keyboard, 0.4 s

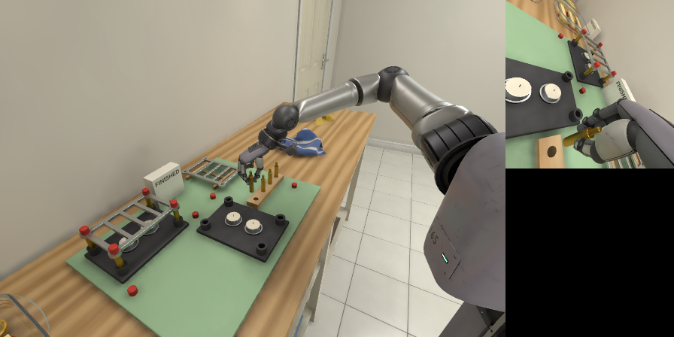R -14 394 595, -1 100 0, -99 -1 -13, 6, tips 12 29 104, 21 48 106, 5 47 105, -9 34 51. Base. Camera 497, -1 51 86, 100 2 0

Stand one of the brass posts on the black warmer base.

> a55 f4 s11 j1 x6 thumb 1 3 0 index 0 -2 -1 middle 0 -2 -1 ring 0 1 -3
